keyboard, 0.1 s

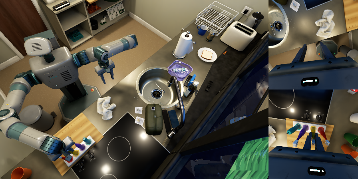R -358 1001 98, 0 100 0, -70 0 -71, 14. L -158 947 592, 5 100 -7, -81 0 -58, 60. Base. Camera 2065, 4 88 48, 100 -4 0

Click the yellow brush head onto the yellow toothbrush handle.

R> f5 x14
